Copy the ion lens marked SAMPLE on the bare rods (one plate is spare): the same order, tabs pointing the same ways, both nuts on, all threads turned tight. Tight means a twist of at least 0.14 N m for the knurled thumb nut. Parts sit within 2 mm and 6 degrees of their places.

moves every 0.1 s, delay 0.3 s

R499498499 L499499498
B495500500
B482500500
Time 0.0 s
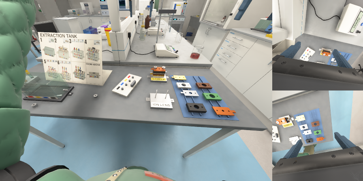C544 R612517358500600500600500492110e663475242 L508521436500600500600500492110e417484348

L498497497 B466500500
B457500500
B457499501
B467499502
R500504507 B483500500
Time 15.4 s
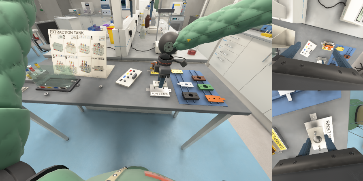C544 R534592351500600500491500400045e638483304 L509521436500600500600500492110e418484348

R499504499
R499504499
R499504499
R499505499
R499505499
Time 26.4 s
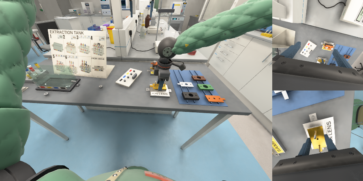C544 R534596351500600500491500400046e637484307 L509521436500600500600500492110e418484348

R499500499500500500512
hold
hold
hold
R499496499
R499485499
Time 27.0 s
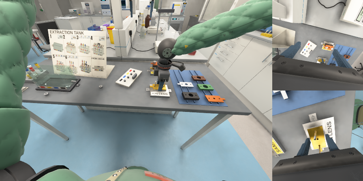C544 R534597351500600500491500400058e637484307 L509521436500600500600500492110e418484348

R499472499e504497494
R500459499e507494488
R505453501e510493483
R521462507e519501480
R538477513e528512479
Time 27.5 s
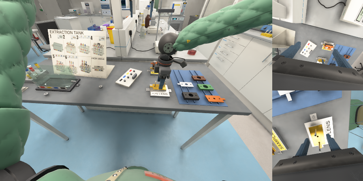C544 R534585351500600500491500400058e639482303 L509521436500600500600500492110e418484348

R549491516e533521481
R551497518e532523482
R551499518e529522483
R550499517e526522484
R551498517e524521484 L497498498
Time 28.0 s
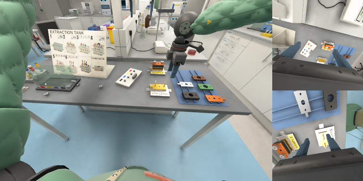C544 R556576359500600500491500400058e654486289 L509521436500600500600500492110e418484348

R551498517e522521485
R552498518e520521486
R552499518e517520488
R552500518e515519489
R549502517e513518492
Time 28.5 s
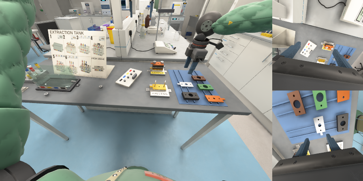C544 R583576368500600500491500400058e667497278 L508521436500600500600500492110e417484348

R543511515
R536521512
R520525506
R509523502
R500513500
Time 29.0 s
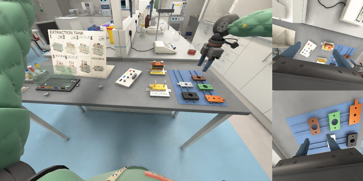C544 R604582375500600499491499400058e674506271 L508521436500600500600500492110e417484348

R499503499
hold
hold
hold
hold
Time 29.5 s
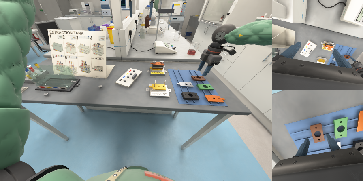C544 R607588376500600500491500400058e675508271 L508521436500600500600500492110e417484348

R499507499
R498515499
R499519499e499509511
R499519500e499510512
R500517500
R499513499
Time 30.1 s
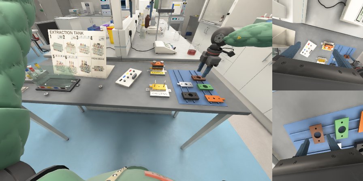C544 R607593376500600500491500400058e675510273 L508521436500600500600500492110e417484348

R499506498
hold
hold
hold
hold
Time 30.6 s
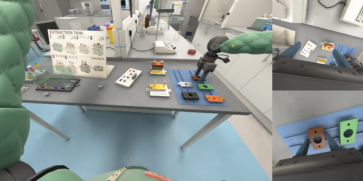C544 R607600376500600500491500400058e676512274 L508521436500600500600500492110e417484348

hold
hold
R499497499
hold
hold
hold
R500498499500500500478
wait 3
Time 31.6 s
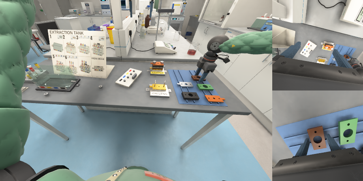C544 R607600376500600500491500400058e676512274 L508521436500600500600500492110e417484348

hold
hold
R499492499
R499480499
R498465499
R497452498e496488498
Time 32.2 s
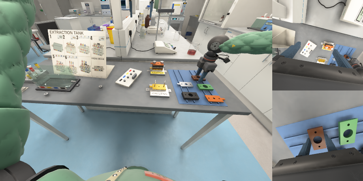C544 R607599376500600500491500400045e676512274 L508521436500600500600500492110e417484348

R489450495e494486500
R476454491e490483505
R462468486
R453483483
R447493481
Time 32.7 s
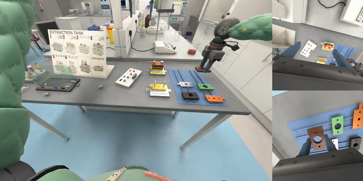C544 R601576374500600500491500400045e674505271 L508521436500600500600500492110e417484348

R446498481e481485524
R446499480e480486525
R447499480e479485525
R447498480e475483526
R447498480e472482527
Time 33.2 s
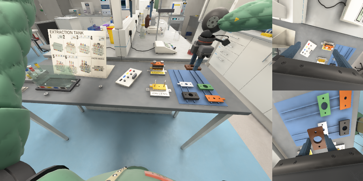C544 R574574365501600500491500400045e665494278 L508521436500600500600500492110e417484348

R446499481e470482528
R446498481e468483528
R447500481e466484529
R450502482e466486528
R462508485e476498528
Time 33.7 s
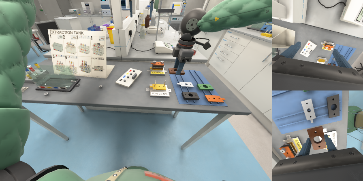C544 R550574356501600500491500400045e651484290 L508521436500600500600500492110e418484348

R477515491e491516527
R491515496e502523522
R499508499e503516513
hold
hold
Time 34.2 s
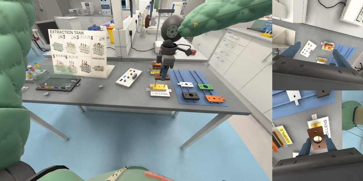C544 R534580351500600500491500400045e643483301 L509521436500600500600500492110e419484348

hold
hold
hold
R499500500
R499500499501499500500
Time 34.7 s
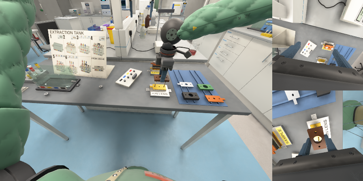C544 R534580351500600500491500400045e643484301 L509521436500600500600500492110e418484348

R499502499
R499503499
R499504499
R499504499
R499504499
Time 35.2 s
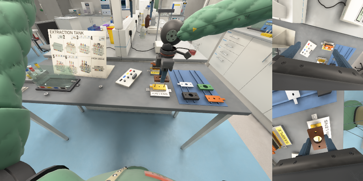C544 R534582351500600500492500400045e643485302 L509521436500600500600500492110e418484348

R499504499
R499504499
R499504499
R499504499
R499504499
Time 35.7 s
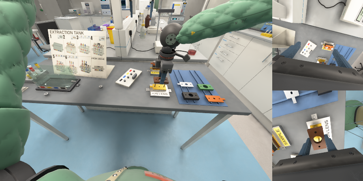C544 R534585351500600500492500400045e642485303 L509521436500600500600500492110e418484348

R499504499
R499504499
R499504499
R499504499
R499504499e499509508
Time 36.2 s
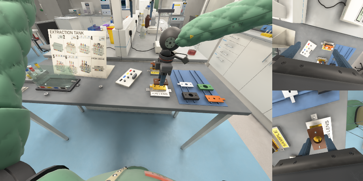C544 R534588351500600500492500400045e642486304 L509521436500600500600500492110e418484348

R499504499
R499504499
R499504499
R499504498
R499504498
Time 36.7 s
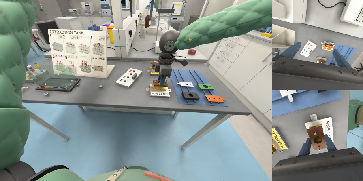C544 R534590351500600500492500400045e642487305 L509521436500600500600500492110e418484348

R499504499
R499504499
R499504499
R499503499
R499502499
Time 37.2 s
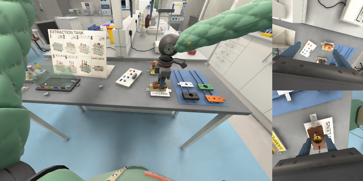C544 R534593351500600500492500400045e642488306 L509521436500600500600500492110e418484348

hold
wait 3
R499499499500500500513
hold
hold
hold
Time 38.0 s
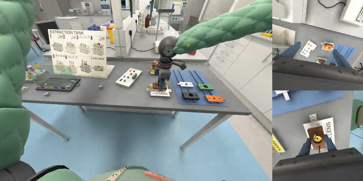C544 R534594351500600500492500400045e641489307 L509521436500600500600500492110e418484348

R498491499
R498479499e502499498
R501466500500504500500e504494491
R505457500500510500500e506489484
R510459502500523500500e506486480
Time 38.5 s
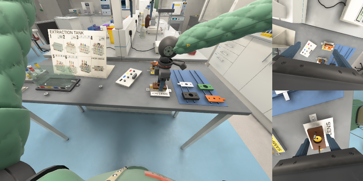C544 R534591351500600500492500400058e642487305 L509521436500600500600500492110e418484348

R518474503500539500500e506487480
R524489505500550500500e507491482
R526497505500552500500e514506489
R526499506500553500500e514509490
R527499505500553499500e509501488
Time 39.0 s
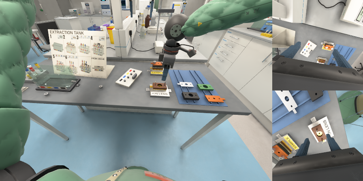C544 R540577352500600500453500412058e646480294 L509521436500600500600500492110e418484348

R526498505500553499500e503492486
R525497504500554499500e501489486
R525498504500554500500e500489486
R525498505500553500500e508502490
R527499506500553499500e511508493
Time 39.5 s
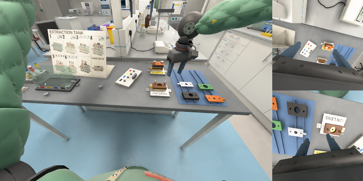C544 R555576355500600500400500498058e651479284 L508521436500600500600500492110e417484348

R527500506500554499500e506502492
R526500505500554499500e499492491
R524502504500553499500e495489492
R524510504500551499500e498495497
R522520504501546500500e507511505
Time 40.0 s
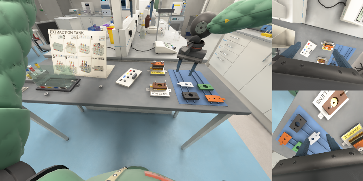C544 R568576358500600500433500575058e654477275 L509521436500600500600500492110e418484348

R518527504500535500500e507515511
R510527502500519500500e501511515
R502519500500507499500e497506515
R498507499
R498500498
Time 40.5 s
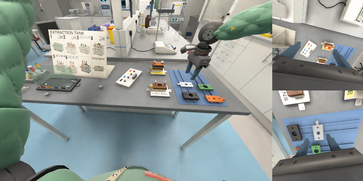C544 R580587361499600500507500600058e656479274 L509521436500600500600500491110e418484348

hold
hold
R500506500
R500513500
R500517499
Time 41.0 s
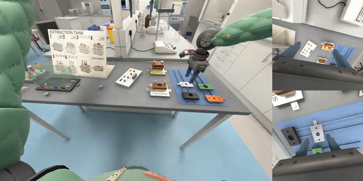C544 R580590360500600500508500600058e657479275 L508521436500600500600500492110e418484348

R499517498
R499514498
R499511499
hold
R499501499
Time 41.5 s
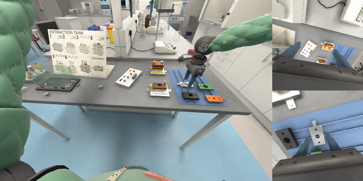C544 R580598360500600500508500600058e656481279 L508521436500600500600500492110e418484348

hold
hold
R499498499500500500478
hold
hold
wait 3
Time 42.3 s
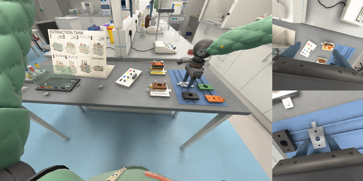C544 R580600360500600500508500600046e655481280 L508521436500600500600500492110e418484348

R499492499
R499480499e502500497
R499464499500499500500e503497491
R497452498500497500500e502493487
R491450497500485500500e500494492
R482458496500467500500e500501501
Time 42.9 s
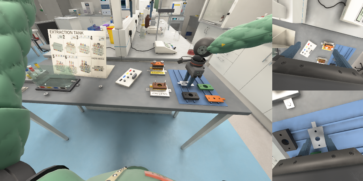C544 R580595360500600500508500600046e657480276 L508521436500600500600500492110e418484348

R475472495500454500500e500507512
R472484494500449500500e499511519
R472492494500447500500e498512522
R472496493500446500500e497513524
R471498492500446500500e496513525
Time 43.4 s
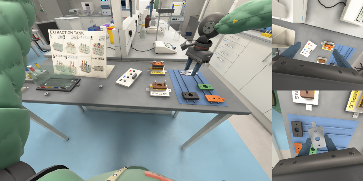C544 R573576359500600500459500591046e657480275 L508521436500600500600500492110e418484348

R471499492500446500500e495513526
R472499493500447500500e494513526
R472498494500447501500e493512526
R472498494500447501500e492512526
R472498493500447500500e490512527
